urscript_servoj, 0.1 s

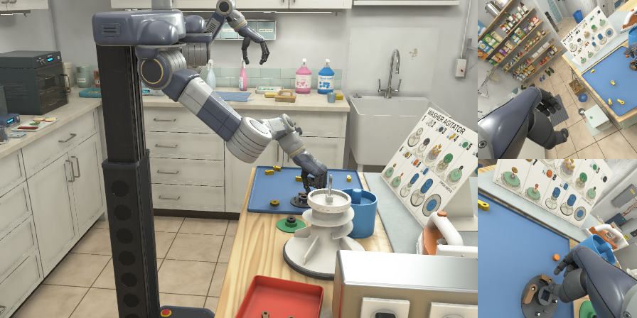R joints 15 56 -97 81 19 -81 96, 510 -26 49, 0 0 -100, 95 -31 0, 7, tips 15 31 124, 15 62 125, 7 44 74, -10 40 66, -22 39 60. L joints 104 74 -34 116 94 -110 5, 281 422 406, 0 0 -100, -100 0 0, 40, tips 15 -19 124, 21 -74 125, 4 -75 125, -12 -75 122, -27 -77 109. Torso joints 745. Base. Camera 406 -1359 635, -10 94 -34, 99 10 0
servoj([0.2608, 0.9815, -1.6903, 1.4192, 0.3397, -1.4188, 1.6738]) # right
rq_move(237) # right
set_thumb([0.015, 0.031, 0.124]) # right
set_index([0.015, 0.062, 0.125]) # right
set_middle([0.007, 0.044, 0.074]) # right
set_ring([-0.010, 0.040, 0.066]) # right
set_little([-0.022, 0.039, 0.060]) # right
servoj([1.8110, 1.2842, -0.6015, 2.0314, 1.6432, -1.9128, 0.0943]) # left
rq_move(149) # left
set_thumb([0.015, -0.019, 0.124]) # left
set_index([0.021, -0.074, 0.125]) # left
set_middle([0.004, -0.075, 0.125]) # left
set_ring([-0.012, -0.075, 0.122]) # left
set_little([-0.027, -0.077, 0.109]) # left
set_torso([0.745])
set_base([0.000, 0.000, 0.0000])

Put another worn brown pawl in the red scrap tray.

servoj([0.2184, 0.9810, -1.6771, 1.3741, 0.3427, -1.3859, 1.6513]) # right
set_index([0.015, 0.062, 0.126]) # right
set_middle([0.006, 0.044, 0.074]) # right
set_little([-0.021, 0.039, 0.060]) # right
rq_move(148) # left
set_index([0.021, -0.073, 0.125]) # left
set_little([-0.027, -0.078, 0.109]) # left
set_base([0.000, 0.000, 0.0001])
